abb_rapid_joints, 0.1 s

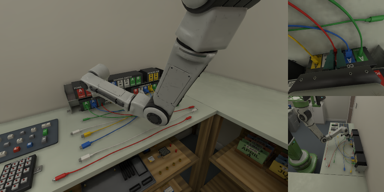R joints 10 21 -43 93 1 -87 34, 885 127 42, 42 0 -91, 0 100 1, 11. Torso joints 550. Base. Camera 167 245 419, 78 -44 -45, -51 -86 -3
MoveAbsJ [9.8,20.7,-42.9,93.1,0.5,-87.2,34.0], vmax, fine, tool0;
g_MoveTo 10.9;
Set_torso [549.6];
Set_base [0.0,0.0,0.0];

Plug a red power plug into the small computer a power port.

MoveAbsJ [9.7,21.2,-42.9,92.7,0.7,-87.6,34.0], vmax, fine, tool0;
g_MoveTo 0.0;
